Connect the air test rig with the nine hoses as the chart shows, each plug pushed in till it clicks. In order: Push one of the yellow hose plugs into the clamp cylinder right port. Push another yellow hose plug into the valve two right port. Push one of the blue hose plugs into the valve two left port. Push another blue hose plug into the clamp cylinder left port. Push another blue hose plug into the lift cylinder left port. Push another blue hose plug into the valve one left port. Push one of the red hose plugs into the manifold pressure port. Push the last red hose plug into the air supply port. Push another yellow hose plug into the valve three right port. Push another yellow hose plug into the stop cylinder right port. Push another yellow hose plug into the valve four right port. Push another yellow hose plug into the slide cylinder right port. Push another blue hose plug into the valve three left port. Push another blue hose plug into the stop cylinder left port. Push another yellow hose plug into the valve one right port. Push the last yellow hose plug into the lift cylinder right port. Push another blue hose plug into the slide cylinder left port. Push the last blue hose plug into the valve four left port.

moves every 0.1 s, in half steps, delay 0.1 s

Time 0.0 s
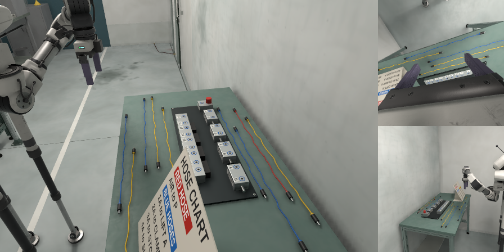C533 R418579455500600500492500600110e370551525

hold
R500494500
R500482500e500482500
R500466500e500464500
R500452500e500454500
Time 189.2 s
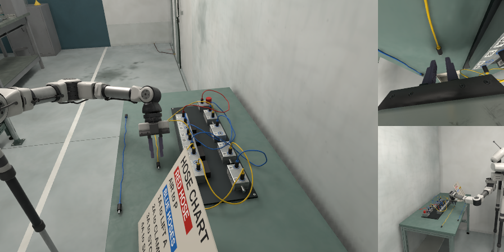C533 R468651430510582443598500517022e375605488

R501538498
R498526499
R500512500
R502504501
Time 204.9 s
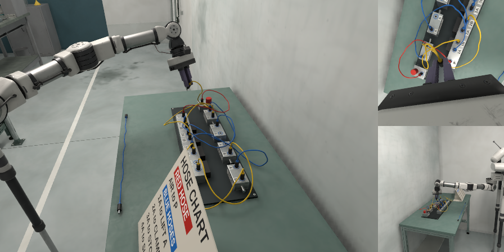C533 R500610501530591472427503432012e401568479

R587502405469488473500
R580518413471486473500
R572538423473486474500
R564566435477488473500
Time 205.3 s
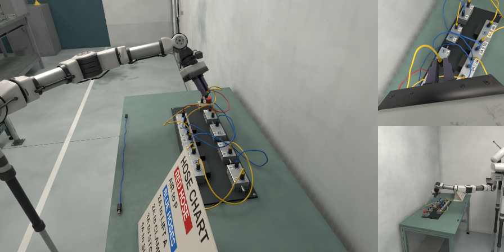C533 R518612481549576457434500425012e404576478

R555584445479488474500
R544592456482488477500
R534590467486490480500
R519578481492494487500
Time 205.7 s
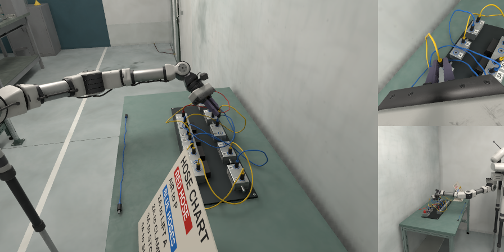C533 R529630470565559452441499419012e404593477

R506560494497498495500
R500532500
hold
hold
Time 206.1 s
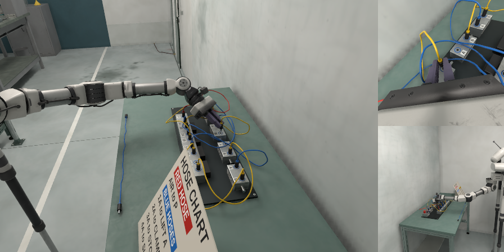C533 R531640468568555452442500419012e404603474

hold
hold
hold
R499508502
R499514502
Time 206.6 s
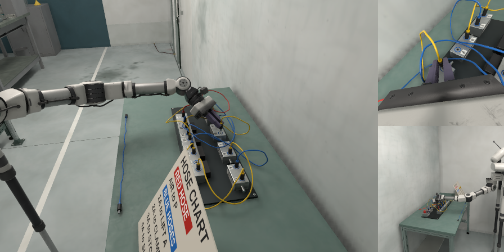C533 R531640468568556452442500419012e404602474

R498514499
R499512497
R500514500
R500514500
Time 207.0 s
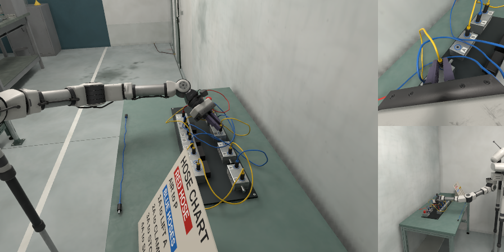C533 R530643468568556452442500419012e403604474

R500512500
hold
hold
R500516500
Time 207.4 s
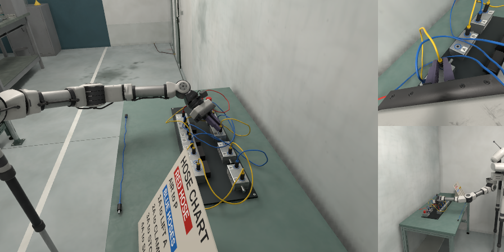C533 R530644468568555451442500419012e404605474

R500524500
R500528500
R500532500
R500532500
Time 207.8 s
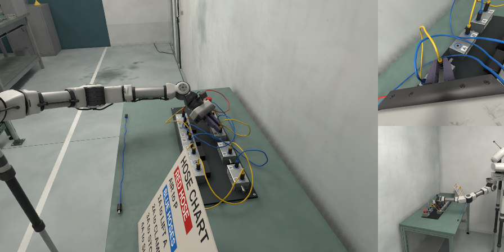C533 R530645468569554451442500419012e404606473

R500528500
R500510500
R500500500
R500496500
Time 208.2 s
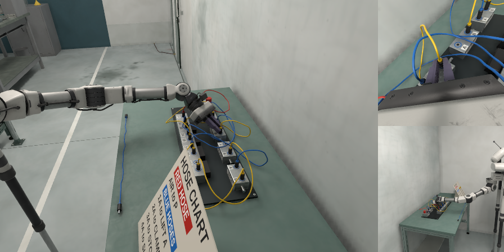C533 R530646468568555452442500419012e404606473

hold
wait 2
R499496502500500500510
hold
hold
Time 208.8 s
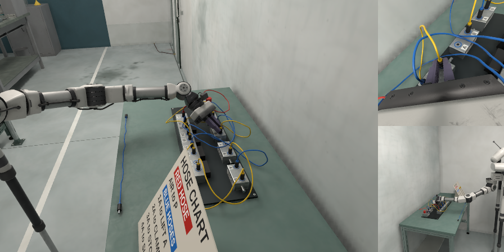C533 R530646468567556452442500419012e404605473

hold
hold
hold
R488492504
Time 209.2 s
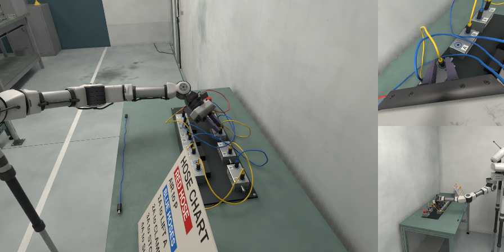C533 R530645469567556452442500418022e404605473

R469472517502502501500
R452442518506506506500
R442416502512512515500
R438404490518516521500
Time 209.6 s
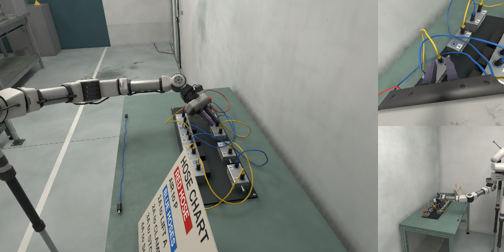C533 R523637471564560452440500420022e398602478

R432406488523518525500
R423422497525518525500
R411442512529520527500
R397464529532520525500
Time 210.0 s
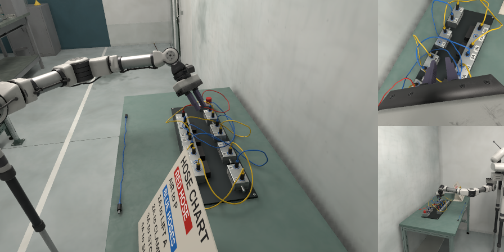C533 R508618470547577457430502428022e392583485

R385484541535520527500
R377498551538522525500
R376504555538522525500
R373506558538522525500e431440511
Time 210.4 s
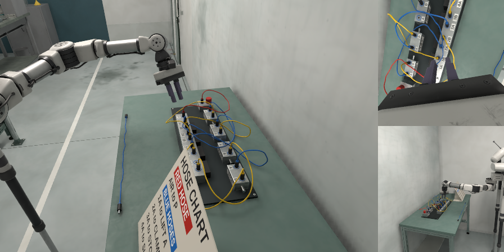C533 R483615479526593474420506441022e380570490

R373504558538522525500e429440505
R373502558540520526500
R375502559540520526500
R378506560539522524500
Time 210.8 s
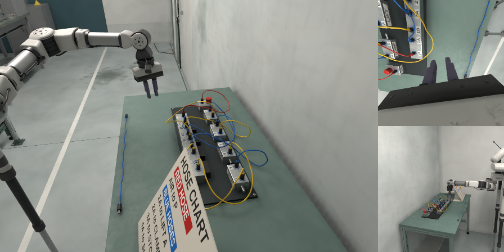C533 R456615491507600499411506455022e364558491

R384516562539520524500
R397530567539518522500e436500502
R411548569539518517500e444518504
R426566570539518515500e453516503
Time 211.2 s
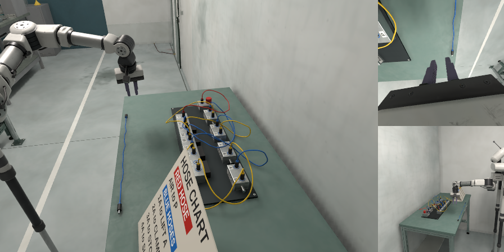C533 R432620505493596528405502470022e349552490

R438580572540518513500e468514502
R452588562533516509500
R466590545525512506500
R480568527516508503500
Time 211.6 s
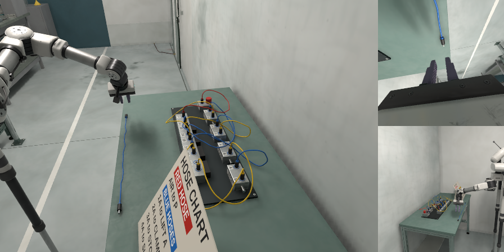C533 R419637519490585552402500482022e341556491

R492532510
hold
R500500500
hold
hold
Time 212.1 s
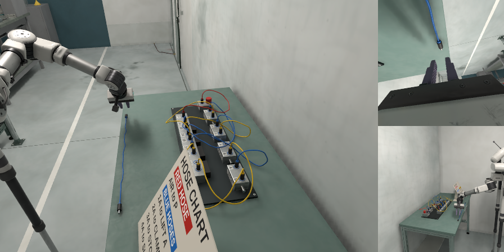C533 R417644521491582556401500484022e341559492

R497526501500498500500
R495554503500496500500
R496560501
R497550501
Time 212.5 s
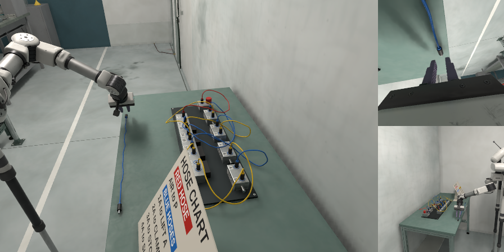C533 R417651521490582556402500483022e342563493

R498536499
R498524499
R500512500
hold
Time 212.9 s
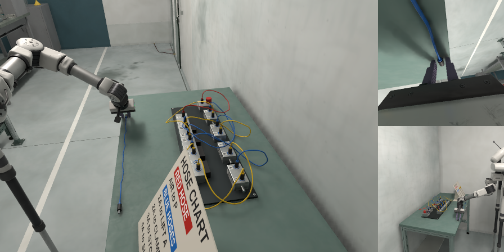C533 R416658522490582556402500483022e343567494

hold
R500500500500500500478
hold
hold
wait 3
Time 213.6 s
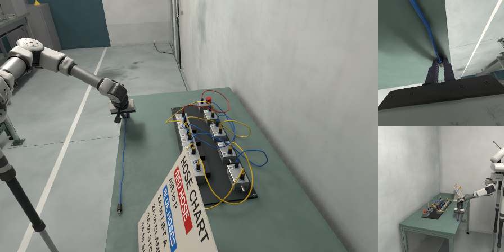C533 R416658521490582556402500483013e343568494

hold
hold
R503470491498496499500
R510436482495490496500e497472495
R521410475487480494500e502466494
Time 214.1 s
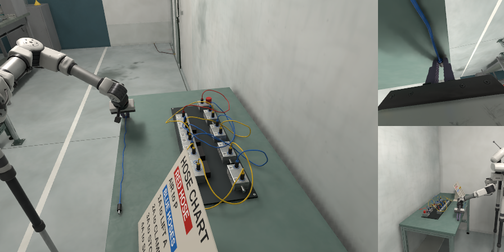C533 R417656521489582556402500482012e343566494

R533400471480468491500e515466494
R541396467474460489500e527468494
R544394464474458489500e529472495
R546398463475460487500
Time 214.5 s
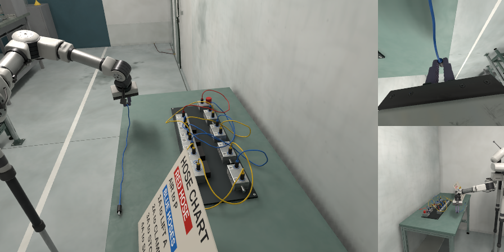C533 R423635515485590542408503461012e345559492

R551408460475460485500
R560426455477458482500
R570444450477456480500
R582464445480454477500
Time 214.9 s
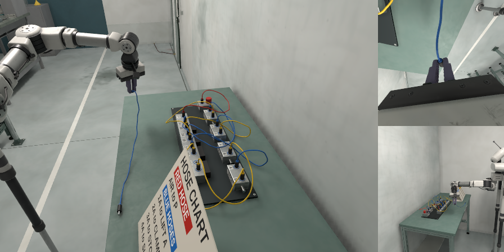C533 R434616506486597520425503434012e353555491

R592482440484454473500
R599494436484454471500
R602498435483454469500
R602500435485454470500
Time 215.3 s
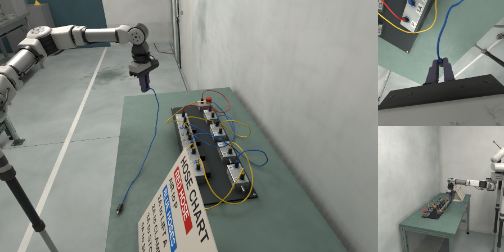C533 R454610493501600505452504412012e364557491

R603500438487454468500
R605498440492454468500
R602498442496454467500
R602498442501454466500
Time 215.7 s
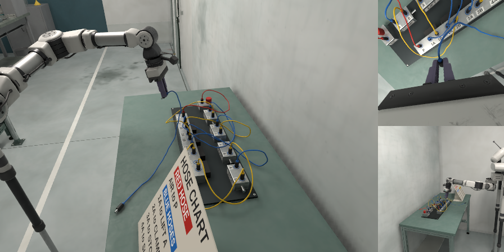C533 R476610480522597500486503401012e374560490

R603498444503454465500
R603498446508454465500
R601496445510452465500
R598500447509454467500
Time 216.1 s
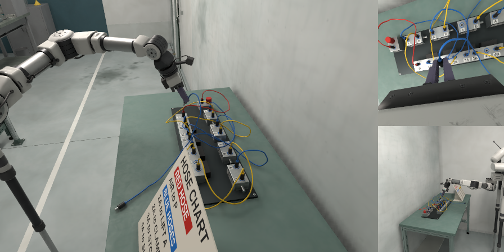C533 R498610468543589513522504402012e386558485

R595508450511454468500
R587526455513454468500e592520440
R577544460516456472500
R568568468519458475500
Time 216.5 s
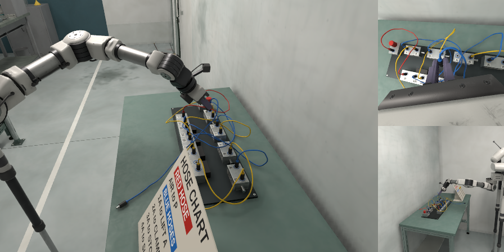C533 R518612458554576537555502416012e405559473

R560582472520460477500
R548588476519464481500
R535584482516470484500
R518572491510484491500
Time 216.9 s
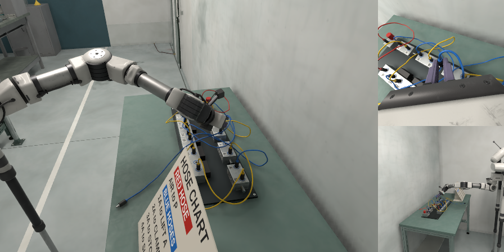C533 R531628451550561561577501436012e424571456

R505556497
R499530502
R499510502502500501500
hold
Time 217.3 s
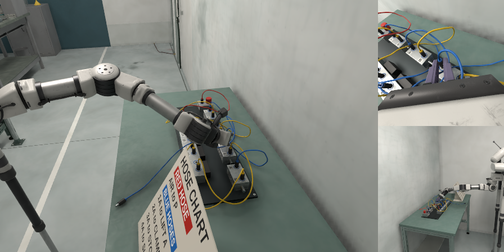C533 R534640450548557567581500442012e429579450

hold
hold
R499504502
R499510504
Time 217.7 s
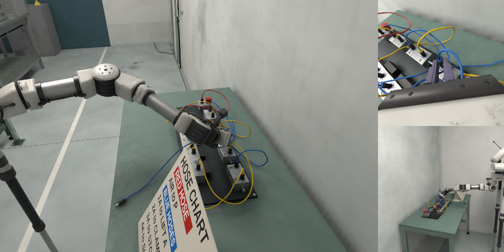C533 R534640450548556567581500442012e429579449

R499512504
R499512502
R500514500
R501514498
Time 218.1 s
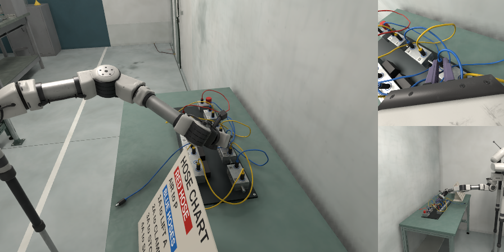C533 R534642451548556567581500442012e429581450

hold
R500510500
hold
hold
